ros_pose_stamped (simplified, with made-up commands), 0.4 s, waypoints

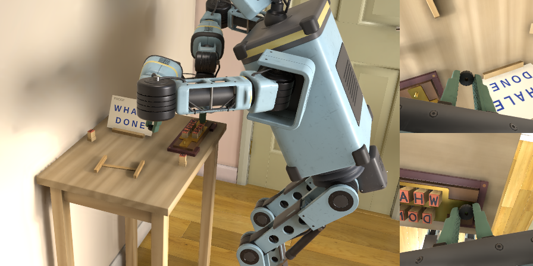R 347 -38 39, 1 -1 -100, 36 -93 1, 23. L 452 170 82, 23 -5 -97, 86 -45 23, 23. Base. Camera -129 1587 863, 25 -85 -46, -95 -31 5
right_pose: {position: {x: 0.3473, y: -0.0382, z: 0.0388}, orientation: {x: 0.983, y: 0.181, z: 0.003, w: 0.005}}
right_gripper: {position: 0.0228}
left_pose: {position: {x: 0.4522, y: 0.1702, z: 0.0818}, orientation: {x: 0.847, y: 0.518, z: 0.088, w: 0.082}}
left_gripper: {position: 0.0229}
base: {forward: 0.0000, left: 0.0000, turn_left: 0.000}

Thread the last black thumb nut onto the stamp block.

right_pose: {position: {x: 0.3483, y: -0.0374, z: 0.0358}, orientation: {x: 0.984, y: 0.181, z: 0.002, w: 0.002}}
right_gripper: {position: 0.0190}
left_pose: {position: {x: 0.3586, y: 0.1350, z: 0.0749}, orientation: {x: 0.846, y: 0.533, z: 0.020, w: 0.017}}
left_gripper: {position: 0.0181}
base: {forward: -0.0001, left: 0.0000, turn_left: 0.000}
